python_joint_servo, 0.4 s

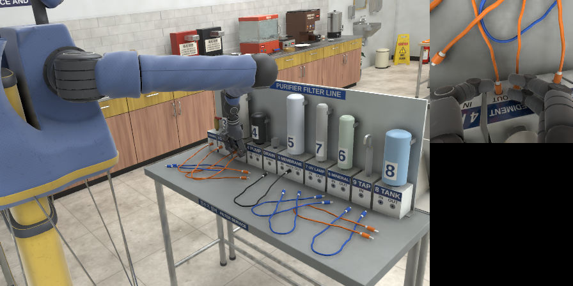R joints 85 19 -107 88 -58 -10 71, 826 48 60, 16 18 -97, 5 98 19, 23, tips 0 -24 160, 15 21 160, -15 21 160. Torso joints 858. Camera -225 -1323 788, 52 77 -36, 81 -59 -8
arm.servo_j([1.478, 0.338, -1.868, 1.545, -1.009, -0.168, 1.239])
arm.gripper.move(0.023)
arm.move_thumb(0.000, -0.024, 0.160)
arm.move_index(0.015, 0.021, 0.160)
arm.move_middle(-0.015, 0.021, 0.160)
torso.move(0.858)

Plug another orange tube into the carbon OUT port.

arm.servo_j([1.483, 0.384, -1.827, 1.636, -1.196, -0.199, 1.752])
arm.move_thumb(0.000, -0.024, 0.159)
arm.move_middle(-0.015, 0.022, 0.160)
